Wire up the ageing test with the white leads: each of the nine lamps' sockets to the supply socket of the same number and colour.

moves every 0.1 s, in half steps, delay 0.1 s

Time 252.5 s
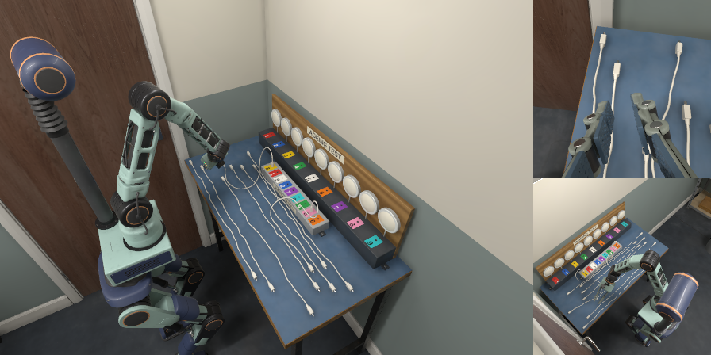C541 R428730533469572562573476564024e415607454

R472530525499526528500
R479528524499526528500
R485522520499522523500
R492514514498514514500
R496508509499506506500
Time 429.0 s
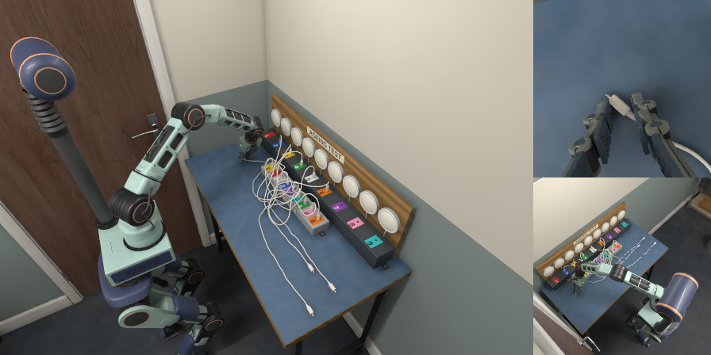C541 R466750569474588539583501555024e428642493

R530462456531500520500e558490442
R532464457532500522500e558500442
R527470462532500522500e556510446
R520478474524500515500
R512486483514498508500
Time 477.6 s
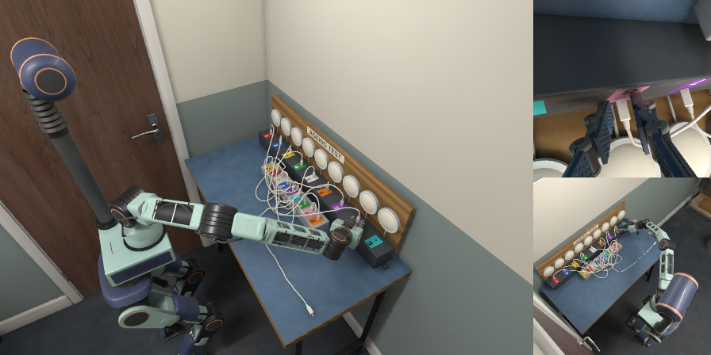C541 R576734440548551571417501556024e461666391

R482480475494500498500
R476474466485496496500
R471468461475492493500
R469468461468490493500
R467468460465490491500
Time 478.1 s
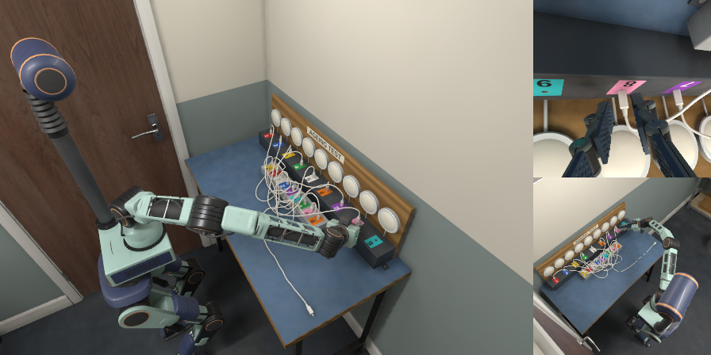C541 R571728433548557567416509553024e456656388

R466470462464490493500
R466474463463490495500
R465476465463492495500
R460478466463492495500
R459478465463492495500
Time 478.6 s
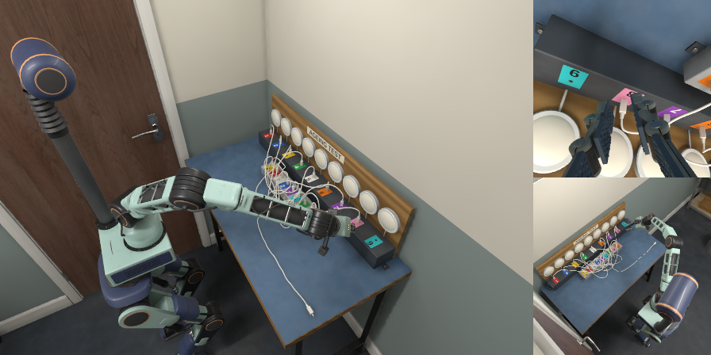C541 R561720421548575547413532537024e447637392

R458482467462494497500
R455486468463494499500
R454490469463494499500
R454496469462494501500
R451498472462496501500
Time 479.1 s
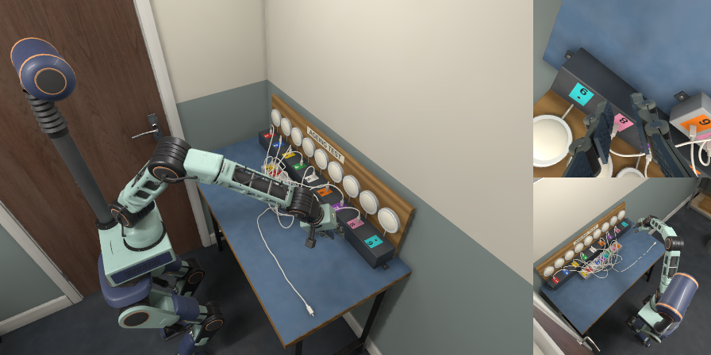C541 R548715412548585521412544518024e437621402

R451502472462496503500
R451504472463496504500
R452508475463494504500
R450512474463494506500
R450514474463496506500
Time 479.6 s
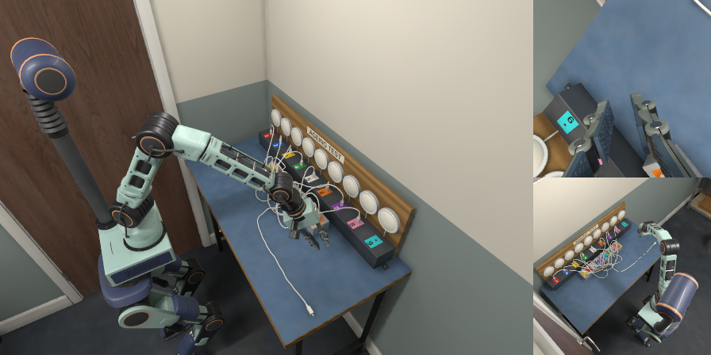C541 R535716405545589494411545498024e428611416

R452518475463496506500
R452524475462496508500
R456526475463494510500
R459530474463494510500
R465536470463494510500
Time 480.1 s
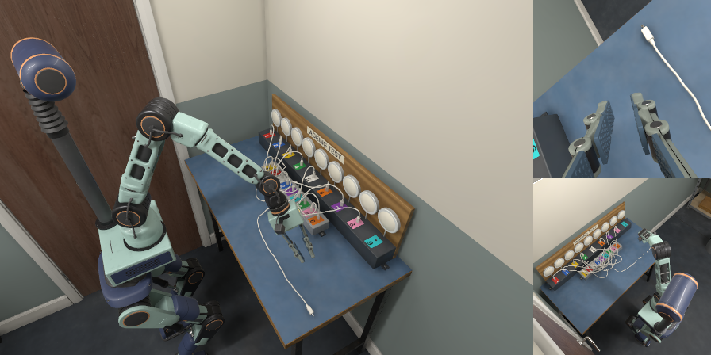C541 R522721398541585466409536479024e425608431

R470540469463494510500
R478544465464492513500
R488546462464492513500
R496544463464492513500
R503538468463490515500e548564575
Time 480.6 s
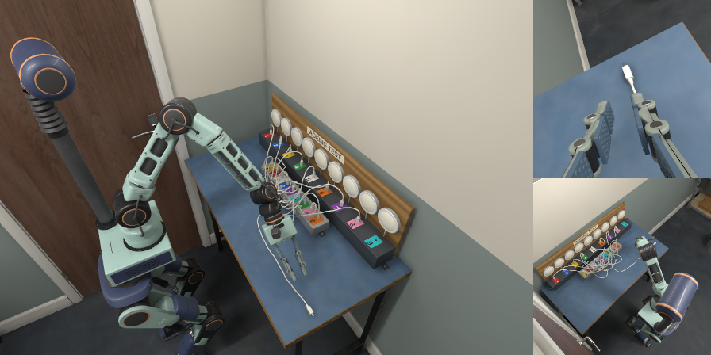C541 R516733389535574442408516464024e434616448

R507530475470490513500
R507522483481494509500
R504512491489498504500
R502504496
hold
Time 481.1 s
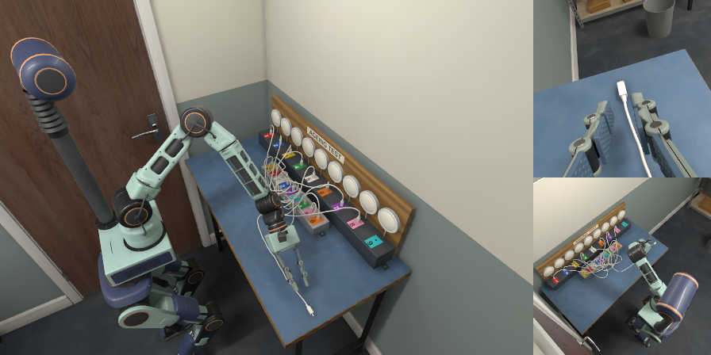C541 R517739384533564431410500457024e443628460

hold
hold
R511518481500500500494
R523534457
R527544446
R524540454
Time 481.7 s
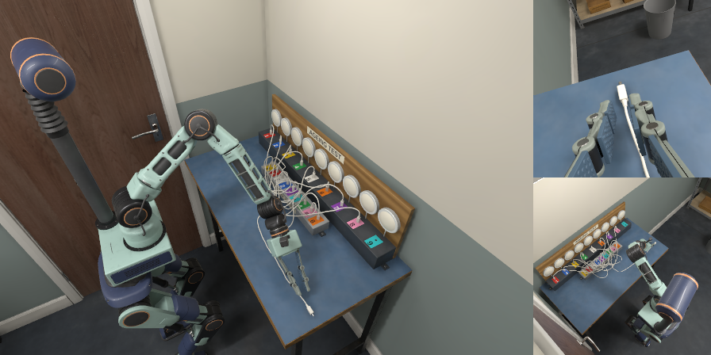C541 R520742379533564430409500458018e447633460

R517534466
R512530477
R507522490
R502514494
hold
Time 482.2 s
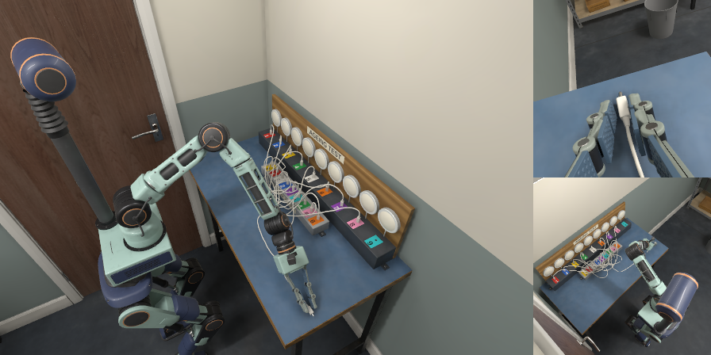C541 R524750371533564430410500457018e455642458

R502510496502500501491
R502510496502500501491
R502510496500500500491
R504510500500500500488
hold
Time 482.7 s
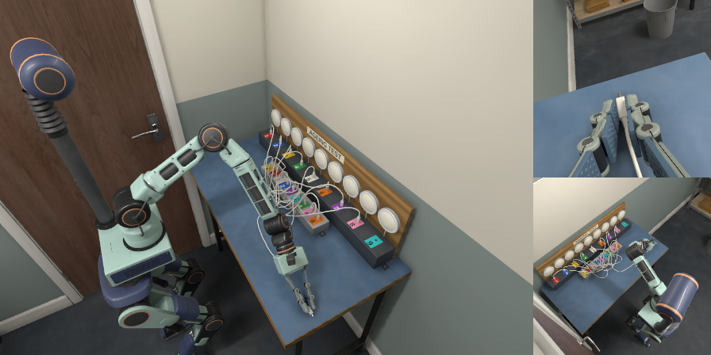C541 R524751371533564430409500458011e455642458

hold
hold
hold
R506490501509504493500
R510466502518510488500
R511436505522514483500
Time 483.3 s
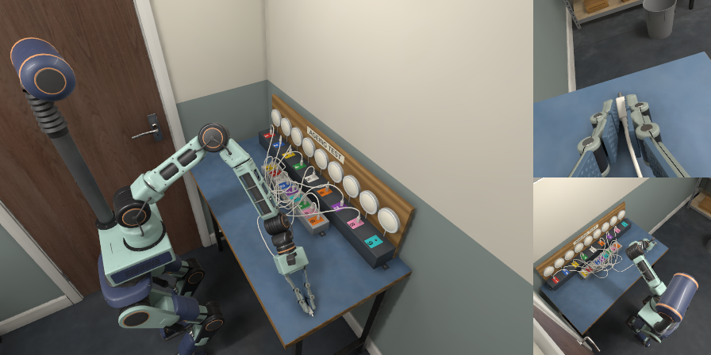C541 R524750371533565431409503459011e455641457

R514418513526516481500
R519414517528518481500
R523416518529518484500
R525416522530516485500
R528418525531514483500
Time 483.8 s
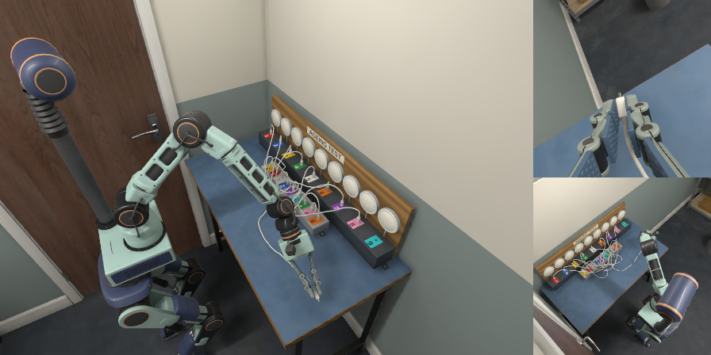C541 R528730374534574442406526477011e443621438

R529422528530514485500
R530426531530514487500
R535430535530514487500
R538434538532514487500
R542442540532514487500
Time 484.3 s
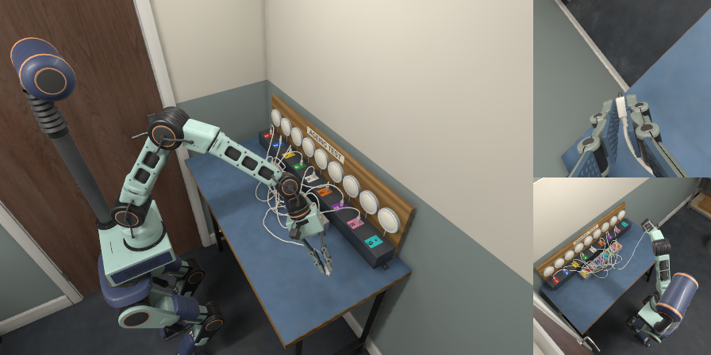C541 R537709382539583459409542499011e433613426

R545448543533514488500
R549458547533512490500
R553468549532512492500
R557478550532514492500
R557488550532514492500
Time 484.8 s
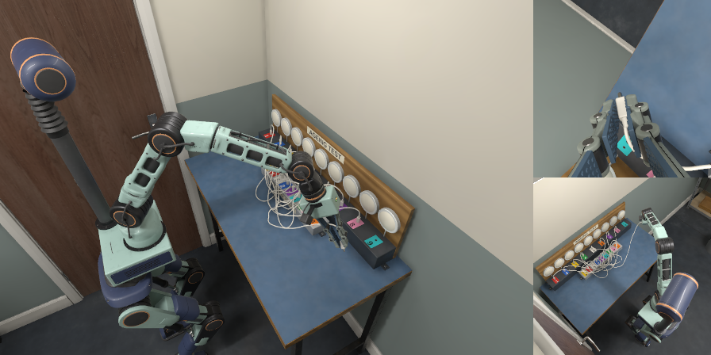C541 R549696394543588480415547524011e435615421

R558496551532512492500
R557504549534514493500
R558512547533514495500
R560520543533514495500
R559528541532514496500
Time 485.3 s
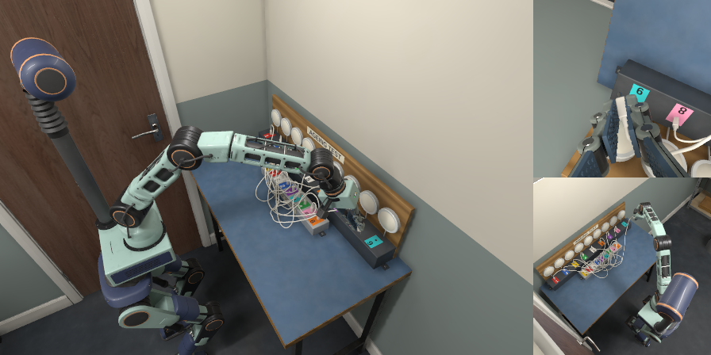C541 R565695407547588500423541549011e446624417

R559534536532514496500
R556542533533516499500
R553550529533516499500
R548558525533516499500
R540566517532518501500
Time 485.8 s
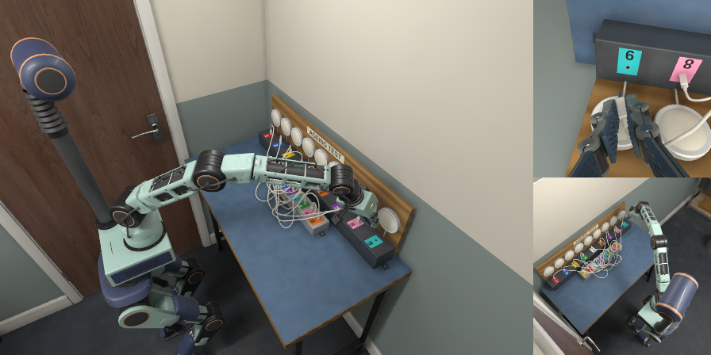C541 R579704416550585518431526567011e459642413

R529566508532518503500
R517560501530518502500
R507544499522512501500
R503528499513506501500
R500516500506504502500
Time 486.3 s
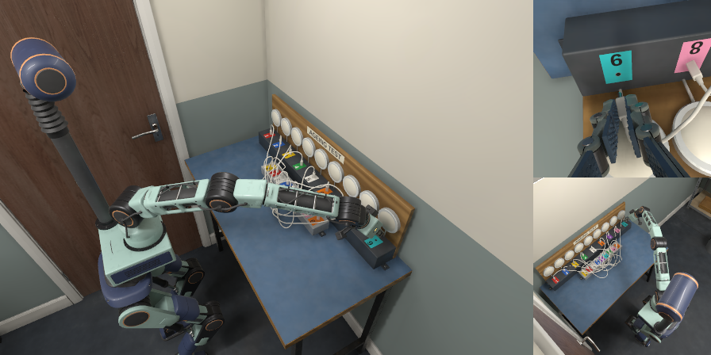C541 R588722420553578534443503582011e464656408

hold
hold
hold
hold
R500504500
R500508500
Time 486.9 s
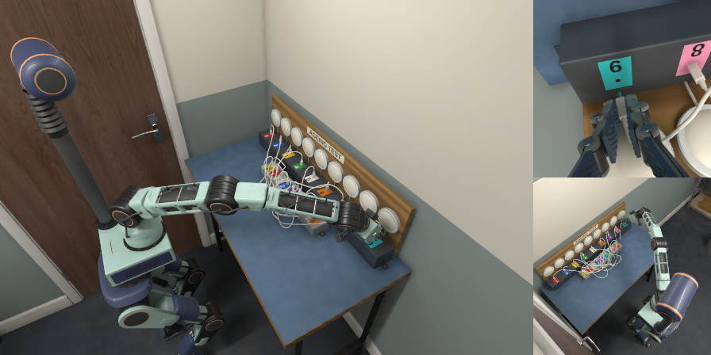C541 R588724420553577535445500583011e465657407

R500512500
R499512502
R499512502
R500512500
R500512500
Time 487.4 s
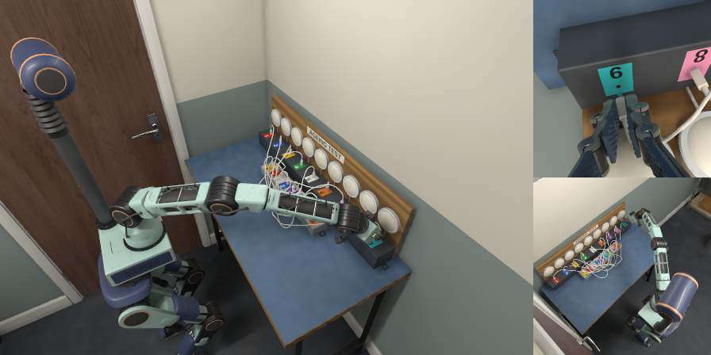C541 R587727420553577535445500583011e465658407

R500510500
R500510500
R500512500
R500512500
R498514499
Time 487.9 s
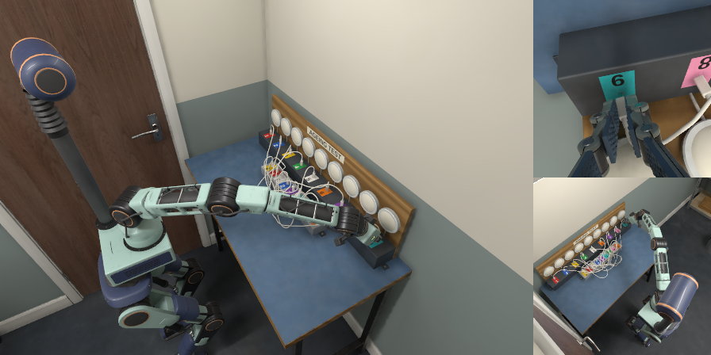C541 R588729420553577535445500583011e465659407

R498518499
R498522499
R497526497
R497526497
R497532497
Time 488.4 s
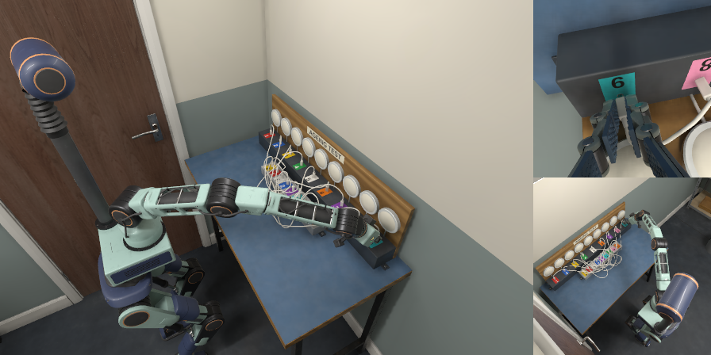C541 R588730420554576536444500583011e465659406

R495536496
R495538496
R495538496
R495540496
R493544495
